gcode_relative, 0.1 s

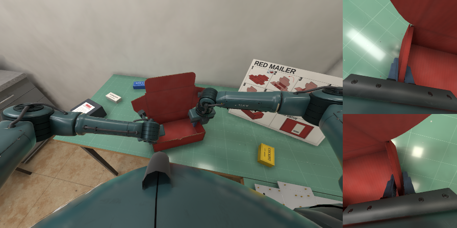R 479 -168 35, 16 3 -99, 18 -98 0, 17. L 446 64 24, 51 9 -86, 19 -98 1, 9. Base. Head -5 49. Camera 106 -6 550, 66 -5 -75, -8 -100 0

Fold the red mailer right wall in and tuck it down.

T1 G91 G1 X2.3 Y0.5 Z0.2 A0.8 B-3.8 C-0.1 S23.7
T2 G91 G1 X0.0 Y0.0 Z0.0 A0.0 B0.0 C0.0 S4.5
